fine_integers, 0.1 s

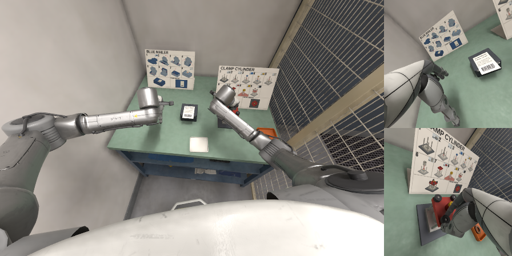R 656 -328 140, 0 1 -100, 53 -85 -1, 10, tips 15 31 134, 17 68 135, 7 47 71, -10 44 63. L 643 82 208, 0 0 -100, -100 0 0, 104, tips 9 10 133, 25 -112 135, 6 -113 135, -11 -113 131. Base. Camera 128 -12 755, 57 -9 -82, -16 -99 0
65629,-32767,13996,-30089,-8613,-127,1013,1538,3128,13416,1714,6798,13497,720,4726,7131,-1049,4427,6289,64282,8187,20842,22218,-22204,-36,10370,877,988,13310,2491,-11247,13484,649,-11253,13532,-1138,-11317,13131,0,0,0

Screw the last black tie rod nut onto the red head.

65791,-32603,14078,-30963,-5585,-11,992,1538,3128,13316,1704,6862,13471,719,4728,7349,-1052,4365,6477,64307,8197,20823,22206,-22198,-29,10370,877,988,13310,2492,-11248,13484,649,-11252,13532,-1138,-11317,13131,9,5,6
